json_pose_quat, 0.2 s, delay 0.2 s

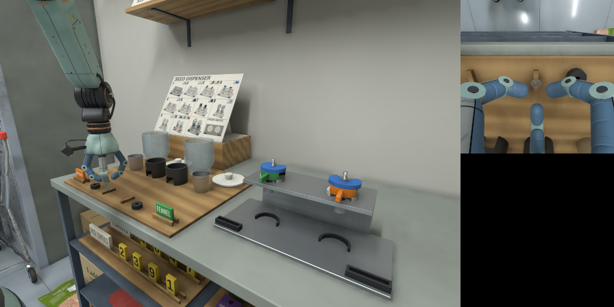R 347 238 44, 0 0 -100, 51 86 0, 25, tips 0 -21 133, 18 10 133, -18 10 132. Base. Camera 15 -434 311, 80 54 -26, 56 -83 0
{"arm": {"position": [0.347, 0.238, 0.044], "rotation": [0.000, 0.267, 0.964, -0.002], "gripper": 0.025, "thumb": [0.000, -0.021, 0.133], "index": [0.018, 0.010, 0.133], "middle": [-0.018, 0.010, 0.132]}, "base": [0.000, 0.000, 0.000]}

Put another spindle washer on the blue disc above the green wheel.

{"arm": {"position": [0.347, 0.237, 0.028], "rotation": [0.000, 0.266, 0.964, -0.006], "middle": [-0.018, 0.009, 0.132]}}
